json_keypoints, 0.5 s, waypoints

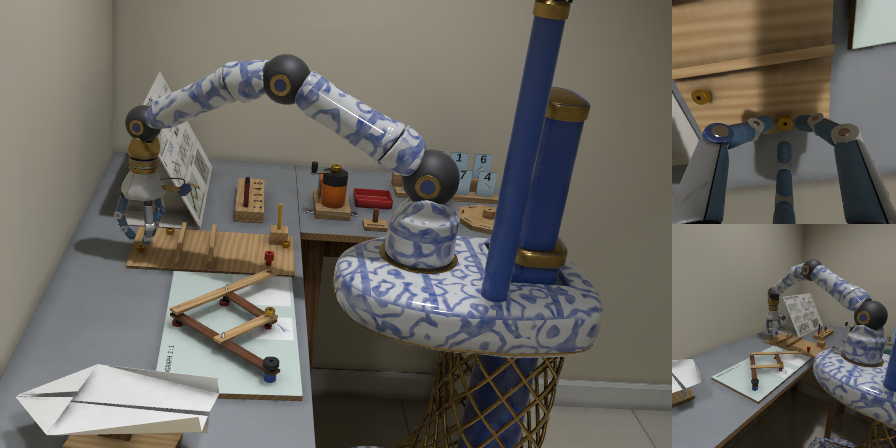R 632 -172 52, 0 0 -100, 62 79 0, 30, tips 0 -23 146, 20 11 147, -20 12 147. Base. Camera 420 1538 862, -11 -91 -40, -99 7 10
{"arm": {"points": [632.2, -172.4, 171.8, 616.1, -191.9, 51.8, 647.3, -152.4, 51.7], "thumb": [0.0, -23.3, 146.4], "index": [19.9, 11.0, 146.5], "middle": [-20.2, 12.1, 146.5]}, "base": [0.0, 0.0, 0.000]}

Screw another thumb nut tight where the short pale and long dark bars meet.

{"arm": {"points": [634.2, -171.3, 145.0, 618.9, -190.9, 24.9, 650.4, -151.0, 25.1], "thumb": [0.0, -22.6, 146.4], "index": [20.1, 11.2, 146.6], "middle": [-20.1, 11.9, 146.5]}, "base": [0.1, -0.1, 0.000]}
